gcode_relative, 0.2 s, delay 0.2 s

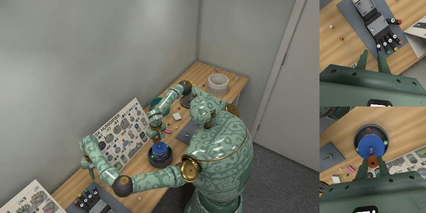R 400 128 173, 1 1 -100, 24 97 1, 29. L 519 502 165, -23 26 -94, 74 67 1, 28. Base. Camera -170 737 1251, 47 -55 -69, -79 -61 -6

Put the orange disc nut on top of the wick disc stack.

T1 G91 G1 X-10.4 Y1.9 Z-6.0 A0.0 B0.0 C0.0 S19.1
